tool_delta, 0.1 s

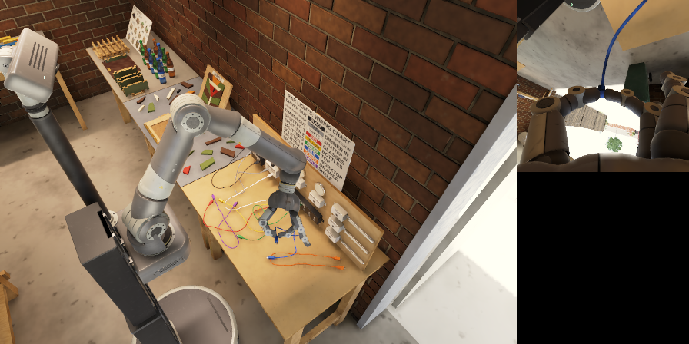R 70 1050 637, -17 80 -58, 98 21 0, 5, tips 0 -17 159, 30 103 172, 0 12 160, -30 107 171. Base. Camera 2280, 0 74 67, 100 0 0

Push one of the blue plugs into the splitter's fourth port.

R458494449492488475495t500514491i500498501m500479486r500505497 B500500500
